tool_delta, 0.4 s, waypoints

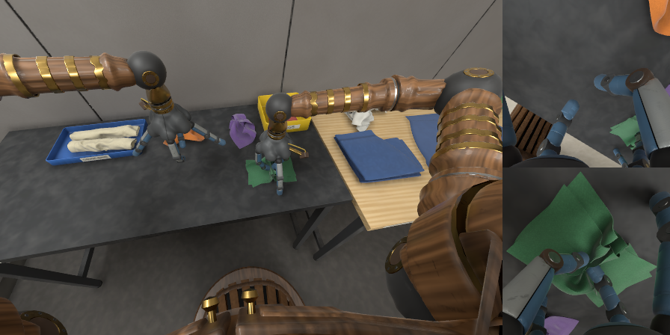R 82 631 459, 0 100 0, -98 0 -20, 3, tips 0 -8 177, 116 0 177, -1 14 177, -116 0 177. L -242 517 446, 0 100 0, -17 0 98, 40, tips 0 30 179, 146 0 158, 0 -30 179, -144 0 160. Base. Head -10 54. Camera 648, 0 81 58, 100 0 0

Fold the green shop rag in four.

R500500502500500501552t500463503i524500486m501531502r479500487 L499500500501499499499t500500500i501500500m500500500r498500497 B500500500
